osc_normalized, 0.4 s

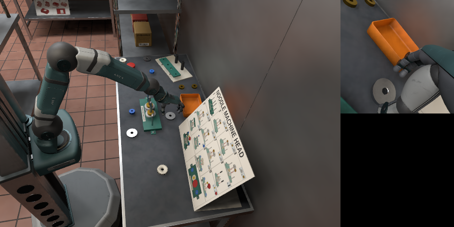R 613 -64 40, 0 0 -100, 99 -14 0, 65, tips 15 7 124, 24 87 125, 6 87 125. Base. Camera 193 -738 883, 36 58 -73, 89 -46 7

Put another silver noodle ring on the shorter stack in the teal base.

[-0.003, -0.007, -0.063, 0.000, 0.000, 0.000, -0.35, 0.000, 0.000, 0.000, 0.000, 0.000, 0.000, 0.000, 0.000, 0.000, 0.000, 0.000, 0.000]
